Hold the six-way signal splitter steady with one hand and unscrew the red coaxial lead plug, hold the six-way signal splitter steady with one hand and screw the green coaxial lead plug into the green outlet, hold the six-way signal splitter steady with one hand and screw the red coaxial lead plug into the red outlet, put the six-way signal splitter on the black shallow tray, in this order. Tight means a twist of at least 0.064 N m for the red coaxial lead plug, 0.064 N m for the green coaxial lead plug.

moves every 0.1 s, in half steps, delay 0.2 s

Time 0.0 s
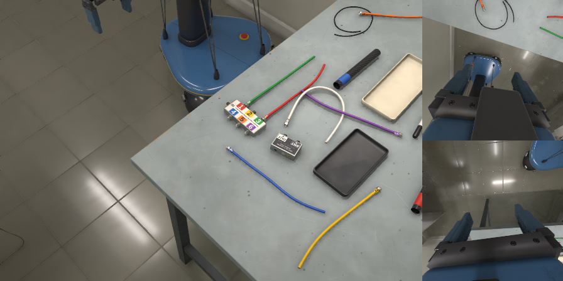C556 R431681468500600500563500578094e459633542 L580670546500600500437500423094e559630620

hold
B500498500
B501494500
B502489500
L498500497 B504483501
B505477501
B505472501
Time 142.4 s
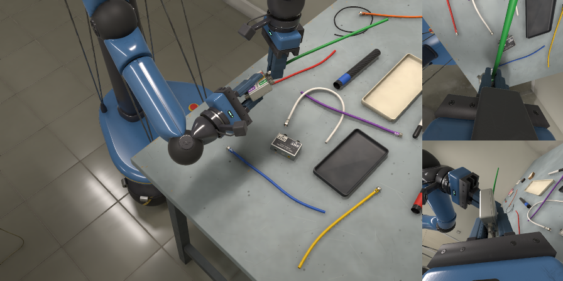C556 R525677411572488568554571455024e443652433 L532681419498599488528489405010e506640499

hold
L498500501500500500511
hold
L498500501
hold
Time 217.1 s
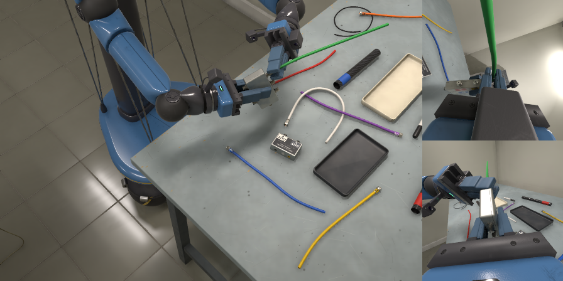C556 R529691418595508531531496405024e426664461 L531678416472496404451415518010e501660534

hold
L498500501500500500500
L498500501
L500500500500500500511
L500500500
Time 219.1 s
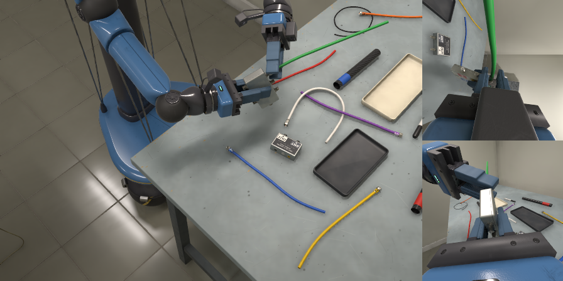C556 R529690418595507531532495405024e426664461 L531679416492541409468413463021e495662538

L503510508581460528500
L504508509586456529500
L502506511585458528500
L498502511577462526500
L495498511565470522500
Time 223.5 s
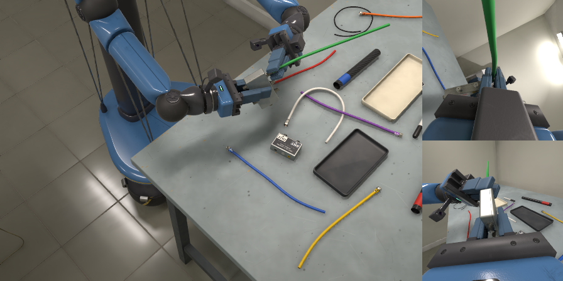C556 R529690418595508531531495405024e426664461 L531677416466486407449420531010e505658530

hold
hold
hold
hold
hold
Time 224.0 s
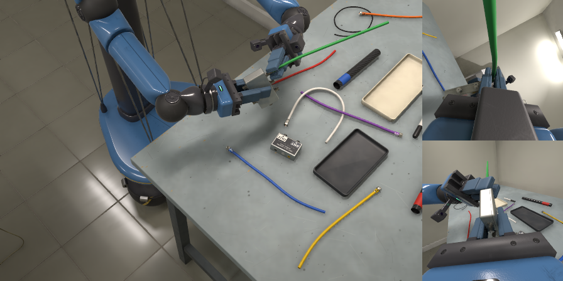C556 R529690418595507531531495405024e426664461 L531677416466486407449420531010e505658530

hold
hold
hold
hold
L500500500500500500511
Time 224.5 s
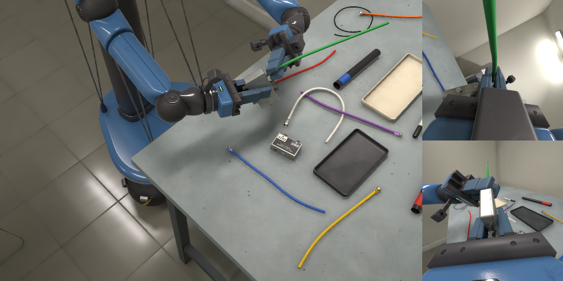C556 R529690418595507531531496405024e426664461 L531677416466486407449420531010e505658530

hold
hold
hold
hold
hold
L500500500512496504500
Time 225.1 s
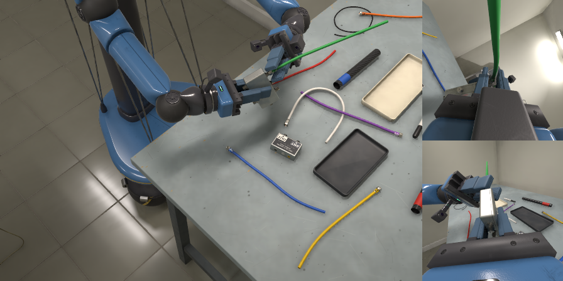C556 R529690418595507531532495405024e426664461 L531677416466486407449420531021e505658530

L500504500532486512500
L500504500544478516500
L501502502546476515500
L501502502546476515500
L503504501546476515500
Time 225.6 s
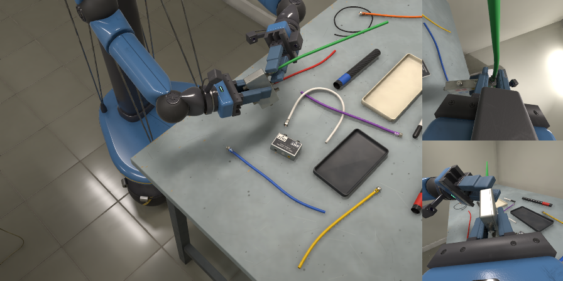C556 R529690418595507531532495405024e426664461 L531678416475504403453412509021e499661536

L503506501549476516500
L503508501553474518500
L504506502554472520500
L503508505559470521500
L503510505573464524500
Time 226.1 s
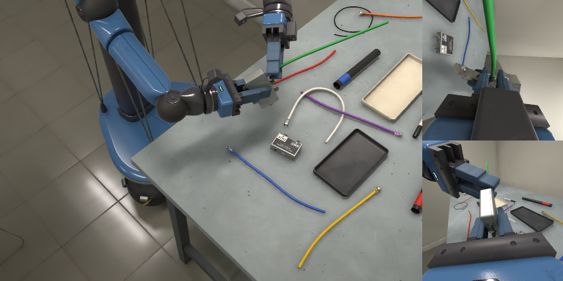C556 R529690418595507531532495405024e426664461 L531679416494545411470414458021e495662537

L503510508585458528500
L502508511586456529500
L498504511582458527500
L496500512570466523500
L496496512555474519500
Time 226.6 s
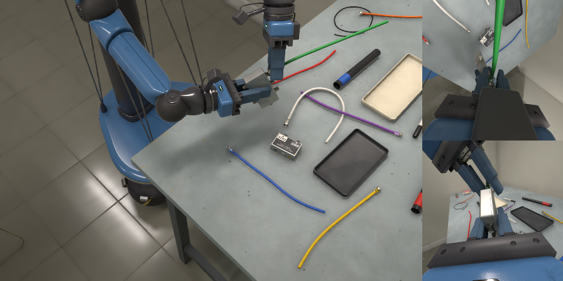C556 R529690418595507531532495405024e426664461 L532682418501592461512461409021e503650512

L497496509531484511500
hold
L499498503501500502500
hold
hold
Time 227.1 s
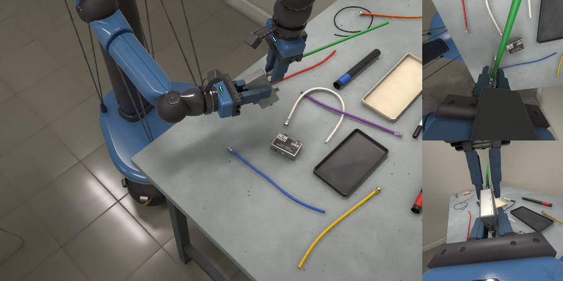C556 R529690418595507531532495405024e426664461 L532682420491600501534504406021e508634493

L500502500
L500502500500500500479
hold
hold
hold
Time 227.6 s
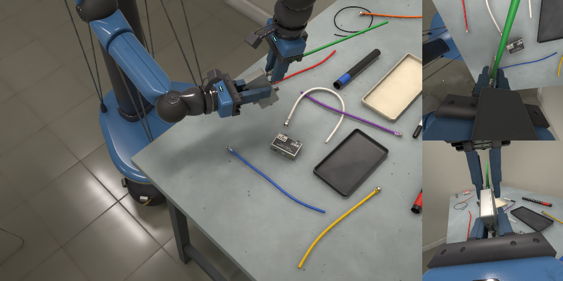C556 R529690418595507531532495405024e426664461 L532682420491600501534504406021e508634493

hold
L500498500
L500498500497502499500
L500500500481510493500
L500500500460520486500
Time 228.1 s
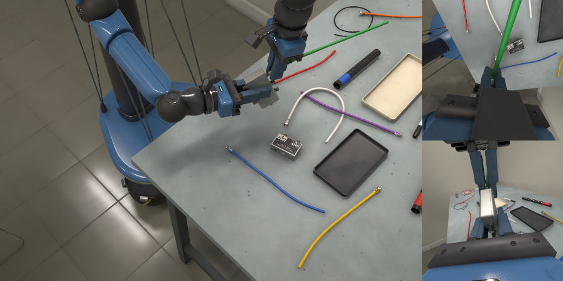C556 R529690418595507531532495405024e426664461 L532682420491600501534504406010e508634493

L501500497438530479500
L501500494425538473500
L500498493416544471500
L499496491413546469500
L500496493424540471500
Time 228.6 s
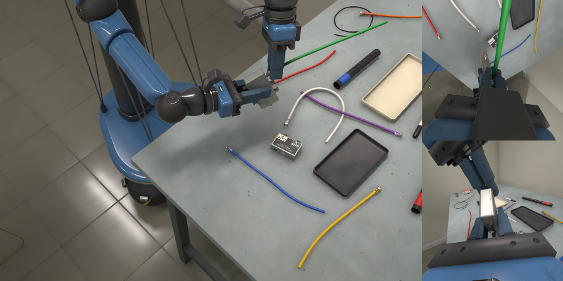C556 R529691419594508532532495405024e426664461 L532682418501591458511458410010e502652514

L498496494440532477500
L498498494446528480500
L498498497449526481500
L497498499453524483500
L497498499456524484500
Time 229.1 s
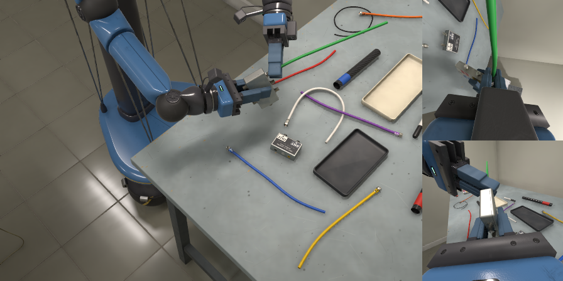C556 R529691418595508531532495405024e426664461 L532680416493543410470413460010e495662538

L497498499456524484500
L497498499453524483500
L494496499453524483500
L496494501460520486500
L497496502477510491500
